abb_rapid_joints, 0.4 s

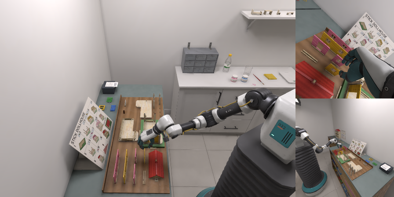R joints 10 34 96 17 -67 27, 502 -456 147, 7 -2 -100, 93 -37 8, 24, tips 15 28 124, 21 67 125, 4 67 126, -12 67 122, -28 69 109. Torso joints 457. Base. Camera 846 169 1119, -38 -67 -63, -87 49 0
MoveAbsJ [9.7,33.8,96.3,16.7,-67.2,26.7], vmax, fine, tool0;
g_MoveTo 24.1;
Set_thumb [14.8,27.6,124.2];
Set_index [21.0,66.6,125.1];
Set_middle [4.2,66.9,125.6];
Set_ring [-12.5,66.7,121.6];
Set_little [-27.9,69.4,109.4];
Set_torso [457.4];
Set_base [0.0,0.0,0.0];

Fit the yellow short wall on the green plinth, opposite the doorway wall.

MoveAbsJ [12.2,27.8,92.1,6.8,-68.7,32.3], vmax, fine, tool0;
g_MoveTo 24.5;
Set_thumb [14.9,27.3,124.2];
Set_index [21.0,66.7,125.2];
Set_middle [4.2,66.5,125.1];
Set_little [-27.8,69.3,109.4];
